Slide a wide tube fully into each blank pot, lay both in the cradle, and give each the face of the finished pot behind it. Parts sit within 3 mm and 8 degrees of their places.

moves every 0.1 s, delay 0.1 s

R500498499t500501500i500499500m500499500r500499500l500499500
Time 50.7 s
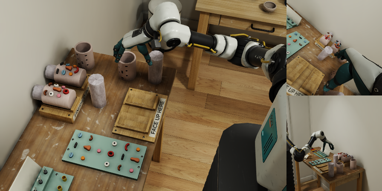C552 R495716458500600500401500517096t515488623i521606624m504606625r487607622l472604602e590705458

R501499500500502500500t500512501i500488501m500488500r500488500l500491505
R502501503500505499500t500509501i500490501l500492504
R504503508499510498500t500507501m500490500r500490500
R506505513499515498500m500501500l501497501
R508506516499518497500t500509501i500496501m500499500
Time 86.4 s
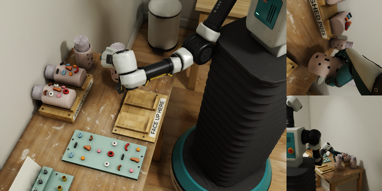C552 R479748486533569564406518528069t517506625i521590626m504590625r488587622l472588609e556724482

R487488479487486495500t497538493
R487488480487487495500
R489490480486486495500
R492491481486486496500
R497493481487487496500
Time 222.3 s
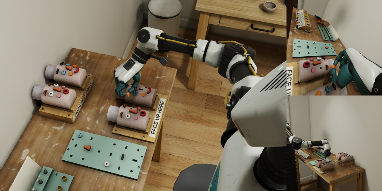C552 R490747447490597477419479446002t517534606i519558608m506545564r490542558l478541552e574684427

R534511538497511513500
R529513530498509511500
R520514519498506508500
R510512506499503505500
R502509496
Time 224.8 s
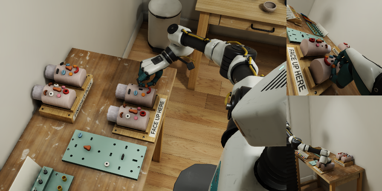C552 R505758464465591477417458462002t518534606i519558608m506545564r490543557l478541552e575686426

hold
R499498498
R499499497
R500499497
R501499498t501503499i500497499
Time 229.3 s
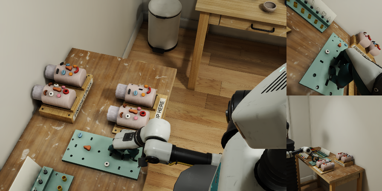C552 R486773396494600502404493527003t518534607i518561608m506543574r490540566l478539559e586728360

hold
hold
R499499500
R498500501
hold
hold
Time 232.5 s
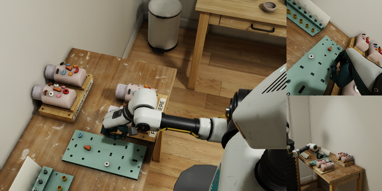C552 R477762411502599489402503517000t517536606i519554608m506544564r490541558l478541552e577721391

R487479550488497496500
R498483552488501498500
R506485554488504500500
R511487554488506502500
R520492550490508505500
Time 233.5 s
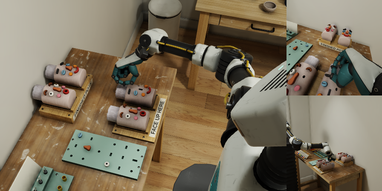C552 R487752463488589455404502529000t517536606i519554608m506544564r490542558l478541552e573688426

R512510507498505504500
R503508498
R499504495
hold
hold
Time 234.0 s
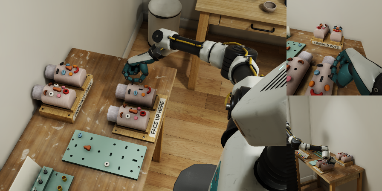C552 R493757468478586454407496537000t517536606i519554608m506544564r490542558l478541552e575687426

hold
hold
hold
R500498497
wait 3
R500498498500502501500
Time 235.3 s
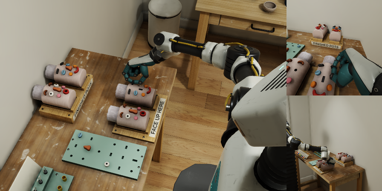C552 R493758467474585454409495542000t517536606i519554608m506544564r490542558l478541552e577686426

hold
R500499498
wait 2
R500499498
R500500498
Rt501504498
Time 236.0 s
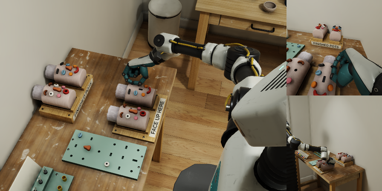C552 R493758467474585454409494542000t517536606i519554608m506544564r490542558l478541552e577687425

R501499498t501503499i500497499
R501498498t500501500i500499500
Rt500499500i500501500
Rt500496500i500503500
Ri500503499
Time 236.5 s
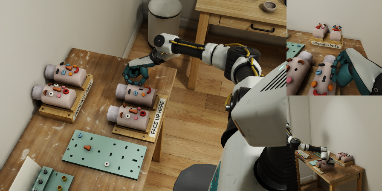C552 R493759467474585454409495542000t517536606i519556609m506544564r490542558l478541552e577687425

hold
hold
R500494500
R501490503
R501487504500500499500t500501500i500502500m500499504r500499502l500500502
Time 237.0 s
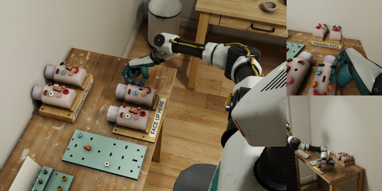C552 R493758467474585454409495542003t517533606i519558608m506544564r490542558l478541552e578686425

R500486503499501498500t500495500i499508500m500500506r500497503l500500503
R495485497499504494500t500494501i499508500m500499507r500499506l501498505
R489487490498508490500i499506500m500500505r500500505l500499503
R483489483497510487500t500498500m500500504
R480492479496511485500r500500502l500500502
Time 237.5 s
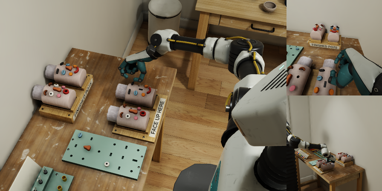C552 R492752467479586454412503547012t517528607i518566608m506543572r490540563l478540557e579681427

R479494478497512484500r500500502
R479495479497513484500
R479495480497513485500l501499501
R479495479497512485500
R480495479497512484500
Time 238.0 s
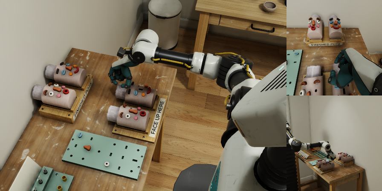C552 R481750455494587451430531564013t517527606i518567608m506544574r490540566l479539559e573693422

R480495479497512484500
R480496479497512484500
R481497479498512485500
R482502478502513489500
R483506478507514493500
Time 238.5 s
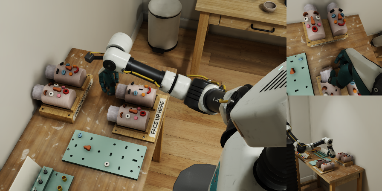C552 R470748445505584447457550575013t517527606i518567608m506544574r490540566l479539560e549707411

R484510478511514495500
R484511478513514496500
R484513478514514497500
R484513478514514497500
R484513479514514497500
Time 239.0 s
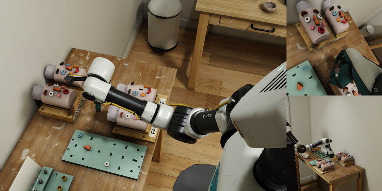C552 R461755434500593464483535592013t517527606i518567608m506544574r490540566l479539560e536717391

R484512479514515498500
R484512479514515498500
R484513478514514497500
R483513477514514497500
R483513479514514497500
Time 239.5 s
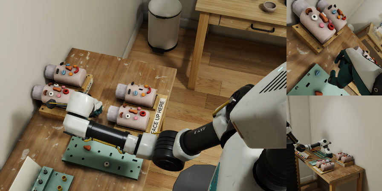C552 R452763424499599488510512599013t517527606i518567608m506544574r490540566l479539560e524720371

R486515482512513498500
R489517485509510499500
R494515491506506499500
R498512496
R501506498
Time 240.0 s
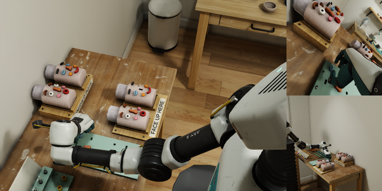C552 R446771417502600505527495596013t517527606i518567608m506544574r490540566l479539560e513715361

hold
hold
hold
R500503499
R500508499
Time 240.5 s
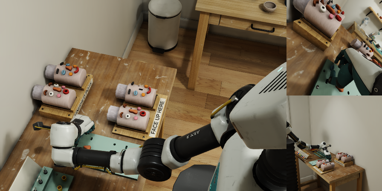C552 R446773417502600505527495596013t517527606i518567608m506544574r490540566l479539560e513715361

R500507500
R501503500
R501500499
hold
Rt500505500i500495500
hold
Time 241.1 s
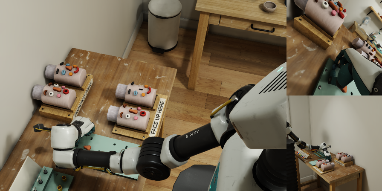C552 R446776417501600505527495596013t517527606i518567608m506544574r490540566l479539560e512714361

Ri500495500
Rt500501500
Rt500499500i500498499r500500499
Rt500501499i501497498m500500497r500500497l500500497
hold
Rt501503499i501496499m500500497r500500497
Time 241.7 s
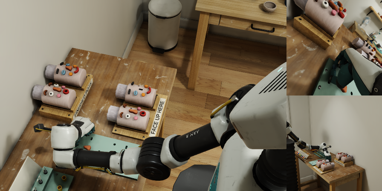C552 R446776417502600505527495596007t517531606i518562607m506544572r490540564l479539558e512714361

Rm500500497r500500497l501501498
R500495499m500500497l501501498
R500491499t500502499i500496498m500500497r500500497l500501498
R501487499500501501500m500500497l500500498
R504484501
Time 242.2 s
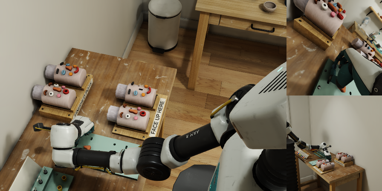C552 R446774417501600505527495596006t518532606i518562608m506544568r491540560l479540554e512714361

R510478507498500501500m500501498r499501498l500501498
R517471515495500501500
R526467523493500502500
R531467528492500502500m500500499r500502499
R534468530492500502500
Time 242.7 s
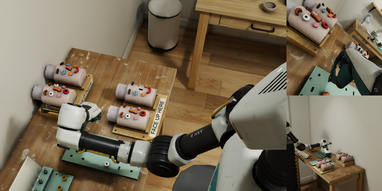C552 R454761425498600497528503596007t518532606i518562608m506545565r490541558l478541552e519718365

R535469531491500502500
R536475531490500503500
R537480534490501503500
R539484535490501503500
R540487535490500503500
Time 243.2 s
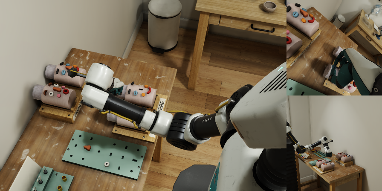C552 R473749441493598480528521594006t518532606i518562608m507545564r490543557l478541552e535719387

R541494536489500503500
R540501535489500503500
R539507534489500503500
R538511533490500503500
R530514525492500503500
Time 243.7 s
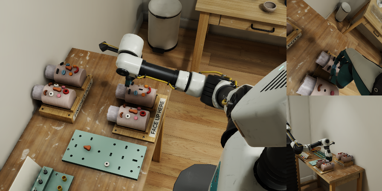C552 R494749460488592462526540588006t518532606i518562608m507545564r490543557l478541552e562705414

R521514515494501502500
R511512505
R503509498499500500500
hold
hold
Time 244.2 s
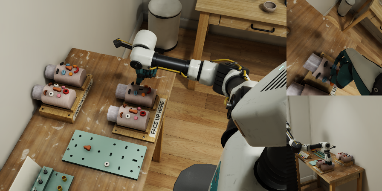C552 R501756465486588455525547584006t518532606i518562608m507545564r490543557l478541552e571698420

hold
R500499499
hold
R499499498500499501500
R499500498500497501500
R499502497500497501500
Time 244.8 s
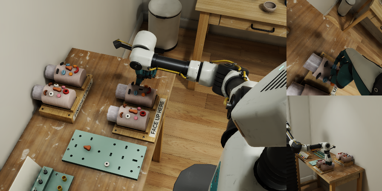C552 R501756465485588455525547585006t518532606i518562608m507545564r490543557l478541552e570698419

R499503497500498501500
R499502497
hold
R500499498
R500499498
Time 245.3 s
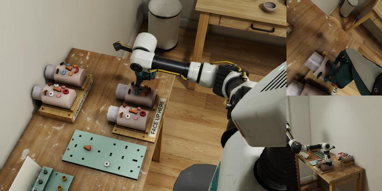C552 R500758464486588454522548585006t518532606i518562608m507545564r490543557l478541552e571699419

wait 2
R500499498
R500500498t499501499i501497499
Rt499500500i500499500
Rt500499500i500501500
Rt500496501i499503499
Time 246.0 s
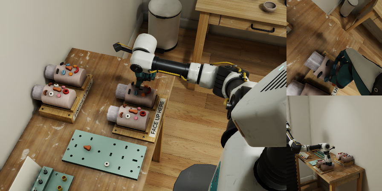C552 R500759464486588454522548585007t518531606i518562608m507545564r490543557l478541552e571699418

Rt500496500i499503500
Ri500502500
Ri500502500m500499504r500498503l500499502
R500495501i500501500m500500506r500499504
R501490503m500500506r500500504l500498505
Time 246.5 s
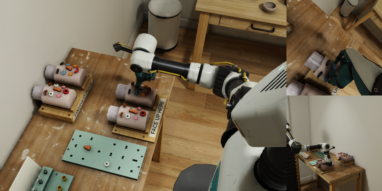C552 R500758464486588454522548585013t518527606i518566608m507544567r490541559l478541553e571699418

R501487503500499500500m500500505r500500504
R499485500500498500500t499501500i500499500m500499504r500499505l501499505
R492481489501494501500r500500502l501500502
R484479476503489503500r500500502l500500502
R479481465503485504500r500499501
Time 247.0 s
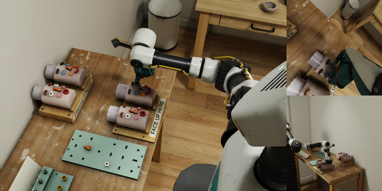C552 R498751462488588455516547587012t517528606i517566608m507543574r490541565l479539559e572696421

R477486461503483504500r500499501
R481492464503482504500
R485498471504481505500
R489502474504481505500
R491503475503481504500
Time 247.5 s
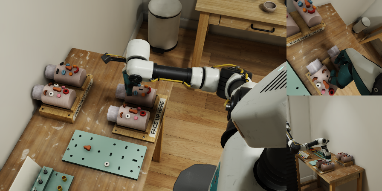C552 R489747445495591458483541590011t517528606i517566608m507543574r490540566l478539560e573700417

R491503476503481504500
R490503476503481505500
R490503475504482505500
R491503475504481504500
R491504476504481504500
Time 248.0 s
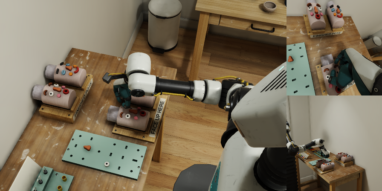C552 R485749433501593464451532581011t517528606i517566608m507543574r490540566l478539560e575707411

R490504476503481505500
R490503476503482505500
R491503475504482504500
R491503475504481504500
R491503475503481505500
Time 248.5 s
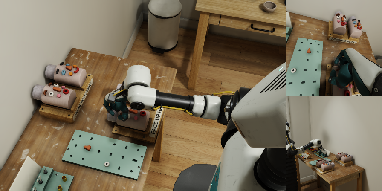C552 R480752421505596471424522561011t517528606i517566608m507543574r490540566l478539560e574715402

R491503476503481505500
R492504477504482504500
R493506478504481504500
R494507479503481505500
R496508481503482505500
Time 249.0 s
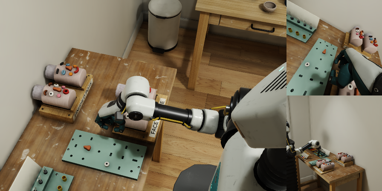C552 R476755409506598480406512532011t517528606i517566608m507543574r490540566l478539560e572721393

R497508482504482504500
R497509482504481504500
R496509482503481505500
R496509482503481505500
R496508482504482504500
